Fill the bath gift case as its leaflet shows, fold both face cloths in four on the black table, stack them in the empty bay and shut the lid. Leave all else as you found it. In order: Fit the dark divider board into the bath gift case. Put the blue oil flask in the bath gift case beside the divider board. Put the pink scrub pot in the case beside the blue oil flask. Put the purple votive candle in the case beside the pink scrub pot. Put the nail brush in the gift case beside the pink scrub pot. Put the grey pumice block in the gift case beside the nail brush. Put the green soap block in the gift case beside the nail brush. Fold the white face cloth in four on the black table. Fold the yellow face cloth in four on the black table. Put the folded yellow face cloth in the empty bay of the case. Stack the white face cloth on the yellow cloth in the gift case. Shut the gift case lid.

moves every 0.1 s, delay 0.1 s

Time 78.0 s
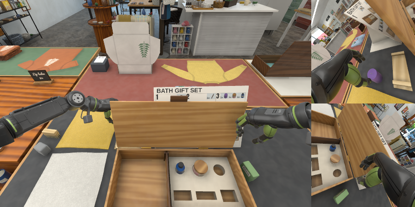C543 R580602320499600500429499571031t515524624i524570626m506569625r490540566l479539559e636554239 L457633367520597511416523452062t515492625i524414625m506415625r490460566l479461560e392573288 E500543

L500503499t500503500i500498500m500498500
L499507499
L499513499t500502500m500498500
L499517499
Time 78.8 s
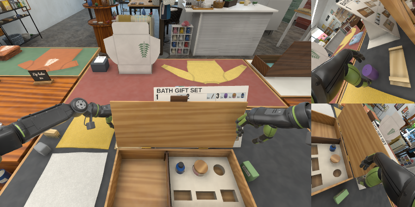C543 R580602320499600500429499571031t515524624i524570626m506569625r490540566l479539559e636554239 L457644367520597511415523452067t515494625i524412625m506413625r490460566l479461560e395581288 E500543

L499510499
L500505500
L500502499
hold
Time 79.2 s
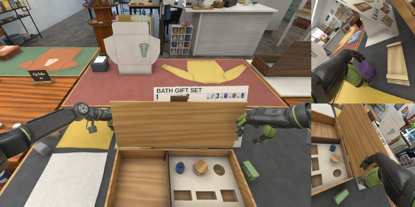C543 R580602320499600500429499571031t515524624i524570626m506569625r490540566l479539559e636554239 L457648367520597511416523452067t515494625i524412625m506413625r490460566l479461560e397583288 E500543

L499499499
hold
Lt500495500i499506500m500506500
Lt500489500i499512500m500512500
Lt500489500i500512500m500512500
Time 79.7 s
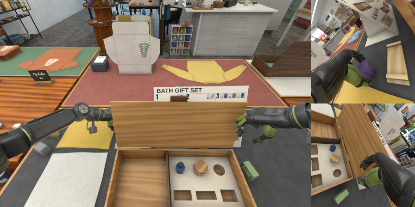C543 R580602320499600500429499571031t515524624i524570626m506569625r490540566l479539559e636554239 L457649367520597511416523452062t515492625i524415625m506415625r490460566l479461560e397583288 E500543

Lt500490500i500512500m500512500
Lt500491500i500505500m500505500
Lt500497500i500505500m500505500
Lt501493499i500504499m500503499r500500499l500500499
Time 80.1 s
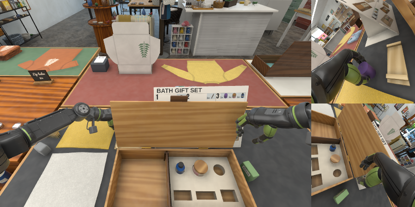C543 R580602320499600500429499571031t515524624i524570626m506569625r490540566l479539559e636554239 L457648367520597512416523452041t515482625i524426626m506427625r490460566l479461560e397583288 E500543

Lt501484496i499509498m500508497r500500497l501500497
Lt502475493i498512497m499511496
Lr500500497
Lt502474493i499514497m499513496r500500497l501500497
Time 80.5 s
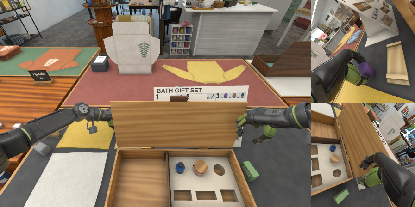C543 R580602320499600500429499571031t515524624i524570626m506569625r490540566l479539559e636554239 L457649367520597511415523452038t515481624i524428625m506428625r490460563l479461557e397583288 E500543

hold
Lr500500497
Li498514497r500500497l500500498
L499495499
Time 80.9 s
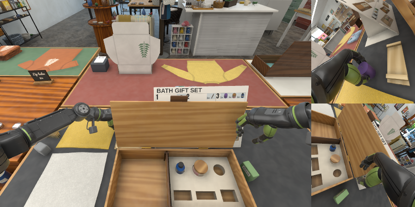C543 R580602320499600500429499571031t515524624i524570626m506569625r490540566l479539559e636554239 L457649367520597511415523452037t515481624i524428625m506429625r490460560l479461555e397583288 E500543

L499489499
L500478499m500512497r500499498l500499498e494485502
L499468497
L495459492500501499500t502475494i499513497m500511497
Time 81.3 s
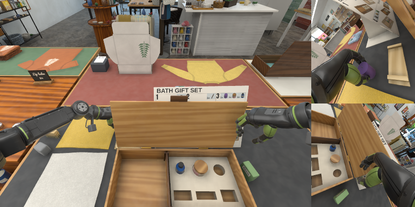C543 R580602320499600500429500571031t515524624i524570626m506569625r490540566l479539559e636554239 L457642367520597512416523452037t515481624i524428625m506429625r491460558l479460552e394577288 E500543

L492458483501504497500t502476494r499499499l500499499
L485464471502507495500t502477494i498512497
L479473460502509493500t501478495m500510497r499499499
L476478455502510492500i498511498r500498499l500499500e473494462
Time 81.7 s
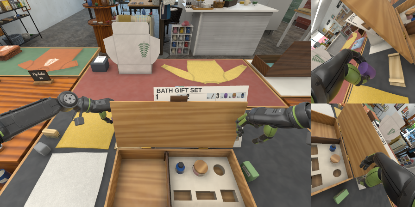C543 R580602320499600500429499571031t515524624i524570626m506569625r490540566l479539559e636553238 L453626358525596512414528458038t515481624i524428625m506429625r490459557l478459551e383572277 E500543

L477478454502510491500e476491462
L477478455503510491500
L478478455503510492500
L485479454502510493500t502479495
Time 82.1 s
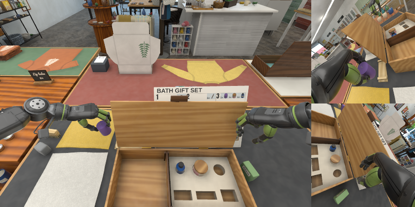C543 R580602320499600500429499571031t515524624i524570626m506569625r490540566l479539559e636554239 L444617339538592512413540472038t514481624i523428626m506429625r490457556l478458551e374568260 E500543

L495481456501508493500
L518488467m500509497
L540496479499499499500
L552502488498497502500
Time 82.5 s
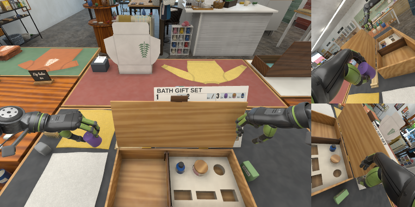C543 R580602320500600500429499571031t515524624i524570626m506569625r490540566l479539559e637554240 L447610323546588510414547480038t515481624i523428626m506429625r490457556l478458551e371564252 E500543

L554503493498495503500t502478495m500510497e506506520
L554503495499494503500e509505527
L553503495499494503500e512503533
L548502495499495502500e514499535
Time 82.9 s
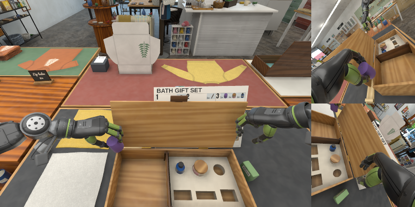C543 R580602320500600500429500571031t515524624i524570626m506569625r490540566l479539559e636554239 L470612320540591511413542472038t515481624i523428626m506429625r490457556l478458551e375567263 E500543

L542502496500496502500e515494535
L539502495500496502500e518501533
L540503494499496502500e522520529
L542503495499496502500
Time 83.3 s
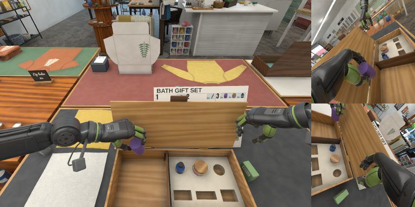C543 R580602320500600500429500571031t515524624i524570626m506569625r490540566l479539559e636554239 L491614318536592512414538466038t515481624i523428626m506429625r490457556l478458551e383569278 E500543

L546503496499495502500
L550503496499494503500
L552503496499493503500
L553503496499493503500
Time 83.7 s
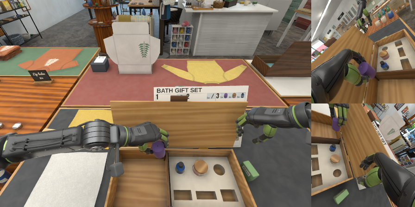C543 R580602320500600500429500571031t515524624i524570626m506569625r490540566l479539559e636554239 L509616317532594513415534460038t515481624i523428626m506429625r490457556l478458551e401584291 E500543

L553503495499494503500
L553504494499495503500
L553504494499494503500e563514516
L553504495500494503500e564509512
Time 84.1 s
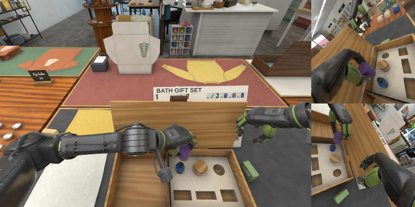C543 R579602320500600500429500571031t515524624i524570626m506569625r490540566l479539559e636553239 L533618315526596513418529452038t515481624i523428626m506429625r490457556l478458551e427593301 E500543

L552504495500495503500e564506507
L552505494499495503500e563503503
L549507494499495503500e557493503
L544511495499495503500e550489501
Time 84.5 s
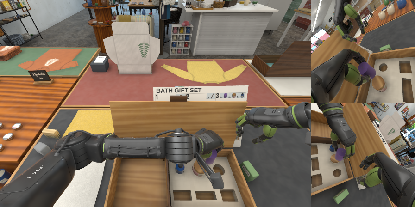C543 R579602320499600500429500571031t515524624i524570626m506569625r490540566l479539559e636554239 L556620313521597513421525444038t515481624i523428626m506429625r490457556l478458551e453593303 E500543

L529518498e533498496
L511525499e513508493
L500523499501499500500e502510493
L498515500
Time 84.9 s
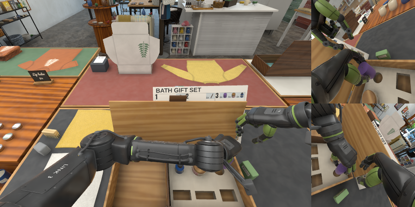C543 R579602320499600500429499571031t515524624i524570626m506569625r490540566l479539559e635553239 L566629313518597513422522441038t515481624i523428626m506429625r490457556l478458551e461594301 E500543

L499507499
hold
hold
hold
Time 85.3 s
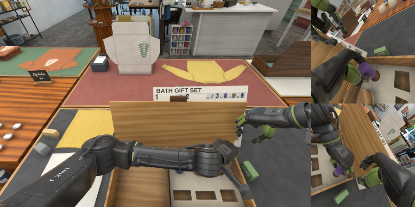C543 R579602320499600500429499571031t515524624i524570626m506569625r490540566l479539559e635554239 L566633312518597514423523441038t515481624i523428626m506429625r490457556l478458551e462596300 E500543

L498499500
hold
Lt501478495
L499501499499500500500
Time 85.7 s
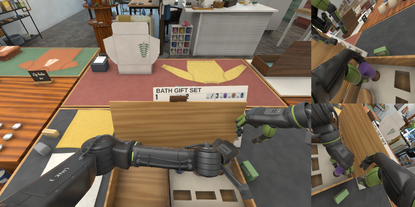C543 R579602320499600500429499571031t515524624i524570626m506569625r490540566l479539559e635554239 L566633313518597514423523441038t515481624i523428626m506429625r490457556l478458551e462596300 E500543

L500503500
L500506500498500501500
L500509500
L499510500499500500500
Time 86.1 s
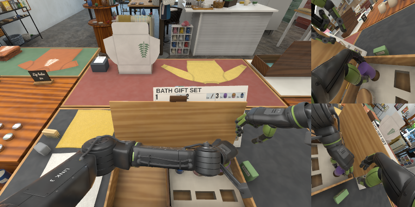C543 R579602320499600500429499571031t515524624i524570626m506569625r490540566l479539559e635554239 L566635313517598512422521440038t515481624i523428626m506429625r490457556l478458551e462597299 E500543

L499509500499500500500
L499506499
L499503499
L499500499
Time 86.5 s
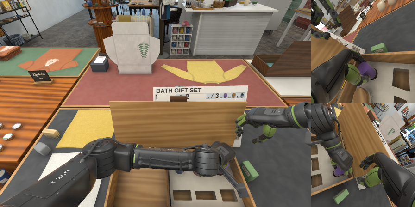C543 R579602320499600500429499571031t515524624i524570626m506569625r490540566l479539559e635554239 L566639313517598511422520440038t514481624i523428626m506429625r490457556l478458551e462598298 E500543

hold
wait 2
L499499498
L500500498
L500502498
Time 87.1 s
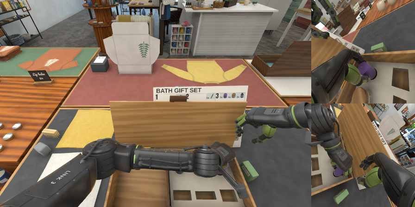C543 R579602320499600500429499571031t515524624i524570626m506569625r490540566l479539559e635554239 L567640313517598511422520440038t514481624i523428626m506429625r490457556l478458551e462598298 E500543

L499503499
L499504499
L499504499
L499504499
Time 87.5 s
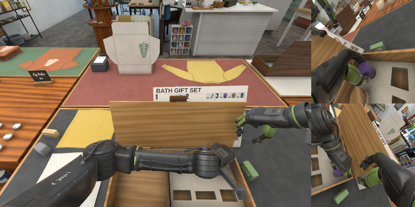C543 R579602320499600500429499571031t515524624i524570626m506569625r490540566l479539559e635554239 L567642313517598511422520440038t514481624i523428626m506429625r490457556l478458551e462599297 E500543

L499504499
L499504499
L499504499
L499504499
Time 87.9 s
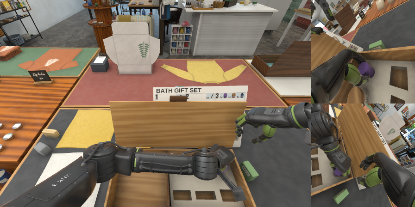C543 R579602320499600500429499571031t515524624i524570626m506569625r490540566l479539559e635554239 L567644313517598511422520440038t514481624i523428626m506429625r490457556l478458551e462600297 E500543

L499504499
L499504499
L499504499
L499504499
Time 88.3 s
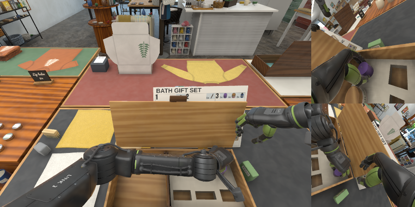C543 R579602320499600500429499571031t515524624i524570626m506569625r490540566l479539559e635554239 L567646313517598511422520440038t514481624i523429626m506429625r490457556l478458551e462601296 E500543

L498504499e501499501
L498505500
L499499500500500500500
hold
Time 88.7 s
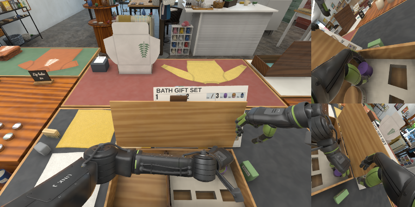C543 R579602320499600500429499571031t515524624i524570626m506569625r490540566l479539559e636554239 L567646313517598511422521440038t514481624i523429626m506429625r490457556l478458551e462601297 E500543

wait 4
Lt501487498i499507498m500506498
Lt500498500i500501500m500501500
Lt500502500i500498500m500498500
Lt500503500i500496500m500496500
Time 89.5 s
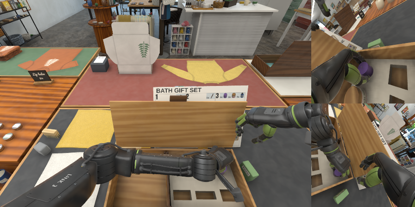C543 R579602320499600500429499571031t515524624i524570626m506569625r490540566l479539559e635554239 L567646313517598511422520440040t514483625i524427626m506428625r490457556l478458551e462601297 E500543

Lt500507500i500491500m500492500r500501501l500501501
Lm500492500r500501502l500500503
Lt501502500i500495500m500495500r500502506l500501504
Li500499500r500501504l501503504
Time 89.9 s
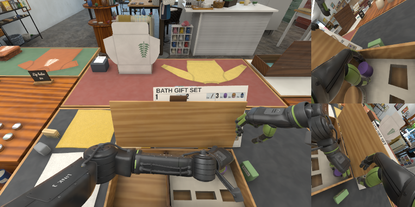C543 R579602320499600500429499571031t515524624i524570626m506569625r490540566l479539559e635554239 L567646313517598511422520440054t514488624i524419626m506419625r490458558l478459554e462601296 E500543

L499497499r500503504l501502505
L499494499i500501500r500502503
L499488499r500501503
L499479499l500500502
